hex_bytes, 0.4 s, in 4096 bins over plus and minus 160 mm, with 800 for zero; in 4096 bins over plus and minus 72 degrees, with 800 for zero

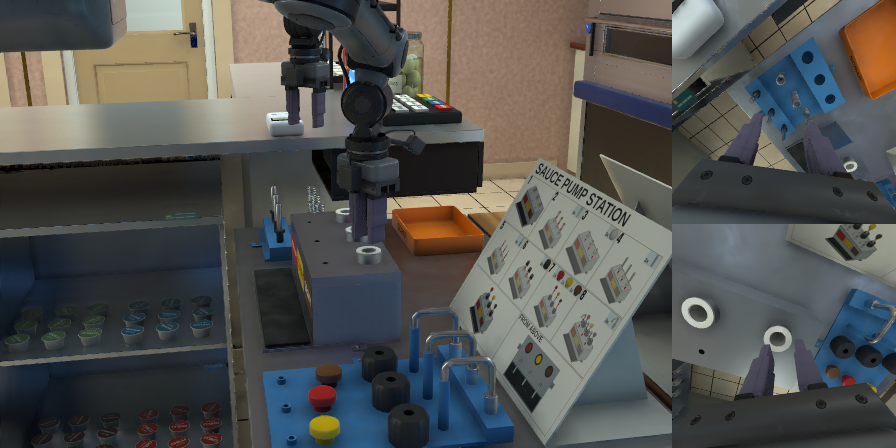R 44 396 1183, 0 100 0, 63 0 -78, 29. L -70 304 1669, -1 100 -2, 81 0 -59, 55. Base. Camera 561, -1 31 95, 100 2 0

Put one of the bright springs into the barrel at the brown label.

595B2863A800800800B1E68B9EAB2680578E800A80800800800
